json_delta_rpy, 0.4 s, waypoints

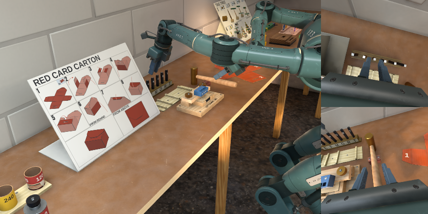R 466 2 73, 75 -8 -65, -11 -99 0, 42. L 704 175 120, 39 -4 -92, -11 -99 -1, 22. Base. Camera 38 1268 613, 45 -76 -47, -87 -49 -4

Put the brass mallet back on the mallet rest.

{"right": {"position": {"x": -69.7, "y": 8.3, "z": 13.6}, "rotation": {"roll": -0.1, "pitch": 0.0, "yaw": -0.1}}, "left": {"position": {"x": -50.0, "y": 51.1, "z": 30.1}, "rotation": {"roll": -0.2, "pitch": 0.2, "yaw": 0.1}}}
